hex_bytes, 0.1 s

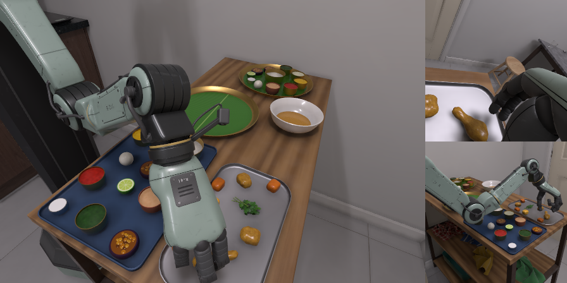R -7 386 179, 0 100 0, 36 0 -93, 49, tips 20 22 148, 31 90 150, 9 90 150, -14 49 79. Base. Camera 456, 2 65 76, 100 -4 0

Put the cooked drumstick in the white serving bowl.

81982B87B800800800928800800800800800800800800800800800800800800800
